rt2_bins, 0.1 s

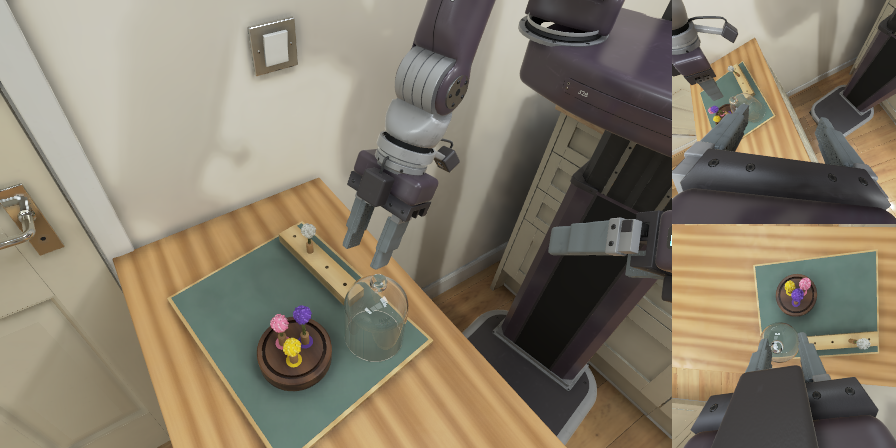R 496 -169 214, 41 2 -91, 5 -100 0, 40. L 373 53 300, -20 -65 -73, -69 62 -37, 94. Camera 778 92 651, -46 -53 -71, -75 67 -1

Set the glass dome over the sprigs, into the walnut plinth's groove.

0 125 131 122 128 129 129 147 128 128 128 128 128 128 0
